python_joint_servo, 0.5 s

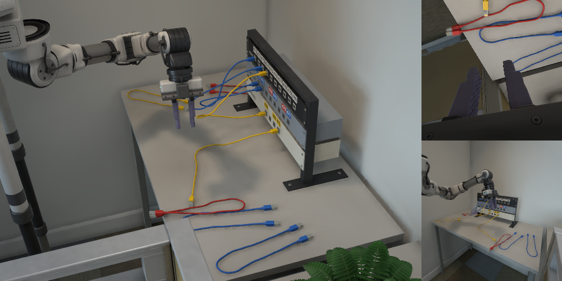R joints -37 74 70 124 -92 -96 14, 600 -212 263, -6 -33 -94, 99 -16 0, 28. Torso joints 680. Base. Camera 298 -1448 1111, 23 78 -58, 95 -31 -4
arm.servo_j([-0.646, 1.295, 1.228, 2.161, -1.613, -1.671, 0.249])
arm.gripper.move(0.028)
torso.move(0.680)
base.move(0.000, 0.000, 0.000)

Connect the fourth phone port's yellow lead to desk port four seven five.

arm.servo_j([-0.743, 1.128, 1.520, 2.150, -1.356, -1.530, 0.394])
